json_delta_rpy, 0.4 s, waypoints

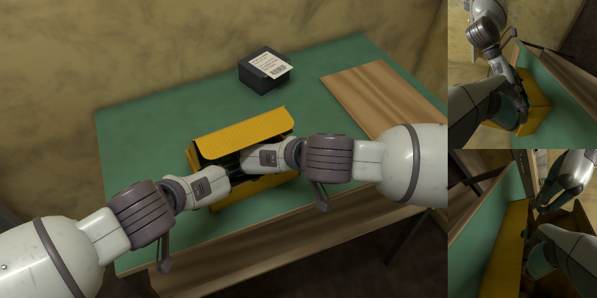R 706 24 49, 71 -14 -69, 22 97 3, 0, tips 21 51 153, 30 65 155, 6 64 153. L 630 175 90, 66 12 -74, -19 98 -1, 0, tips 21 -51 152, 30 -66 154, 6 -63 154. Base. Camera 197 147 710, 64 -5 -77, -20 -97 -10

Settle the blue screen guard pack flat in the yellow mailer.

{"right": {"position": {"x": 7.9, "y": 1.5, "z": -11.8}, "rotation": {"roll": 0.2, "pitch": 0.0, "yaw": 0.0}, "thumb": {"thumb_x": 0.1, "thumb_y": 2.4, "thumb_z": -0.9}, "index": {"index_x": -0.3, "index_y": -2.7, "index_z": -1.1}, "middle": {"middle_x": 0.0, "middle_y": 0.6, "middle_z": 0.4}}, "left": {"position": {"x": -0.7, "y": 1.0, "z": -5.0}, "rotation": {"roll": 0.2, "pitch": 0.3, "yaw": 0.0}, "thumb": {"thumb_x": -0.1, "thumb_y": -0.2, "thumb_z": -0.4}, "index": {"index_x": 0.9, "index_y": -0.8, "index_z": 0.2}, "middle": {"middle_x": 0.0, "middle_y": -0.3, "middle_z": 0.1}}}
